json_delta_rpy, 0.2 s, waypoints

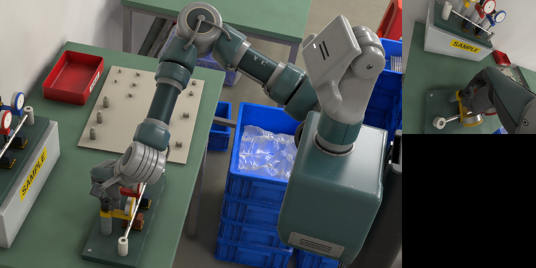R 495 33 128, -1 -1 -100, 87 -49 -1, 11, tips 15 29 124, 15 64 125, 6 45 63, -10 43 56, -22 41 51. Base. Camera 115 884 1183, 16 -73 -67, -95 -29 10

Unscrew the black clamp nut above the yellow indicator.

{"arm": {"position": {"x": -0.5, "y": 0.2, "z": -0.3}, "rotation": {"roll": 0.4, "pitch": -0.4, "yaw": 28.0}, "grip": 0.00, "thumb": {"thumb_x": -1.2, "thumb_y": 11.1, "thumb_z": -2.9}, "index": {"index_x": 1.6, "index_y": -13.4, "index_z": -4.3}, "middle": {"middle_x": -0.1, "middle_y": 0.1, "middle_z": 0.0}, "ring": {"ring_x": -0.2, "ring_y": 0.3, "ring_z": -0.1}, "little": {"little_x": 0.4, "little_y": 0.0, "little_z": 0.0}}}
